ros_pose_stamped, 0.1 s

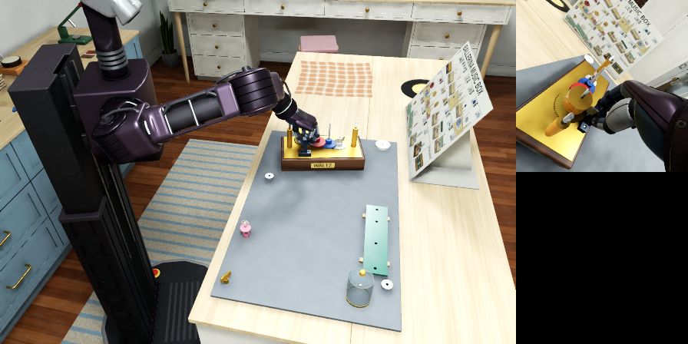R 530 40 990, 2 1 -100, 99 -11 2, 9, tips 12 29 104, 20 50 105, 6 50 105, -9 35 47, -18 35 43. Base. Camera 346 -948 1704, 3 77 -64, 100 -8 -5
pose: {position: {x: 0.5305, y: 0.0399, z: 0.9905}, orientation: {x: 0.745, y: 0.666, z: 0.010, w: 0.002}}
gripper: {position: 0.0090}
thumb: {thumb_x: 0.0123, thumb_y: 0.0286, thumb_z: 0.1045}
index: {index_x: 0.0199, index_y: 0.0502, index_z: 0.1054}
middle: {middle_x: 0.0055, middle_y: 0.0502, middle_z: 0.1053}
ring: {ring_x: -0.0087, ring_y: 0.0350, ring_z: 0.0471}
little: {little_x: -0.0184, little_y: 0.0351, little_z: 0.0427}
base: {forward: 0.0000, left: 0.0000, turn_left: 0.000}

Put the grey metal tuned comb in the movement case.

pose: {position: {x: 0.5301, y: 0.0398, z: 0.9901}, orientation: {x: 0.745, y: 0.667, z: 0.010, w: 0.003}}
gripper: {position: 0.0000}
thumb: {thumb_x: 0.0128, thumb_y: 0.0346, thumb_z: 0.1029}
index: {index_x: 0.0194, index_y: 0.0472, index_z: 0.1044}
middle: {middle_x: 0.0050, middle_y: 0.0472, middle_z: 0.1043}
ring: {ring_x: -0.0089, ring_y: 0.0352, ring_z: 0.0470}
little: {little_x: -0.0181, little_y: 0.0351, little_z: 0.0426}
base: {forward: 0.0001, left: 0.0002, turn_left: 0.000}
